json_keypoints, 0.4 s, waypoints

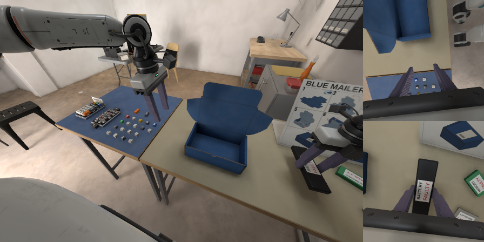R 521 -301 64, 0 0 -100, 12 -99 0, 51. L 460 253 182, 9 -9 -99, -100 -3 -9, 60. Base. Camera 147 33 473, 68 29 -67, 40 -92 0
{"right": {"points": [520.2, -301.1, 183.7, 516.2, -265.1, 63.9, 525.0, -336.0, 63.6]}, "left": {"points": [448.9, 262.8, 301.3, 419.7, 251.5, 178.7, 499.5, 253.6, 185.7]}, "base": [0.0, 0.0, 0.000]}

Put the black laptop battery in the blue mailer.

{"right": {"points": [485.7, -203.0, 221.6, 470.0, -176.7, 101.5, 502.5, -228.9, 101.6]}, "left": {"points": [448.7, 263.0, 301.2, 419.5, 251.6, 178.6, 499.3, 253.8, 185.6]}, "base": [0.0, -0.1, 0.000]}
